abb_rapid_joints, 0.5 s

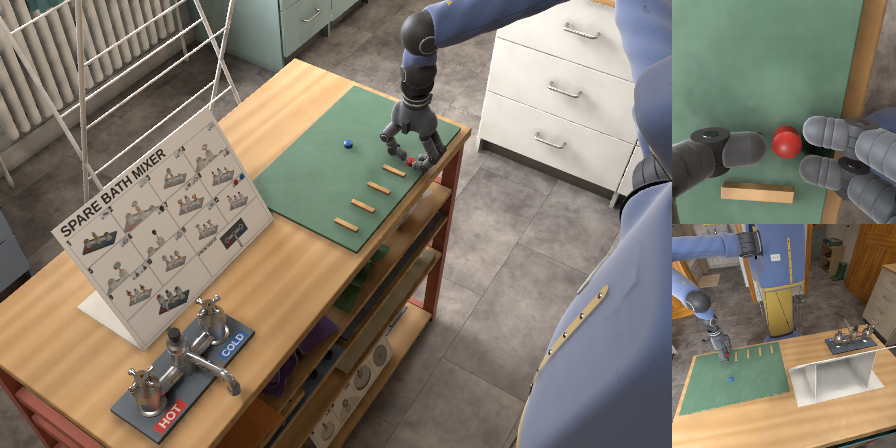R joints 115 66 -130 113 -71 3 -43, 631 -500 17, -1 0 -100, -100 6 1, 24, tips 0 -24 159, 15 22 161, -15 23 160. Torso joints 690. Base. Camera 175 694 1192, 33 -58 -74, -88 -48 -1
MoveAbsJ [115.0,66.4,-130.1,113.2,-71.0,2.5,-42.7], vmax, fine, tool0;
g_MoveTo 23.9;
Set_thumb [0.0,-23.9,158.9];
Set_index [15.2,22.4,160.5];
Set_middle [-15.2,22.5,159.9];
Set_torso [689.9];
Set_base [0.0,0.0,0.0];

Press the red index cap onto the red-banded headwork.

g_MoveTo 5.9;
Set_thumb [0.0,-15.6,158.9];
Set_index [15.2,11.1,160.5];
Set_middle [-15.2,13.0,159.9];
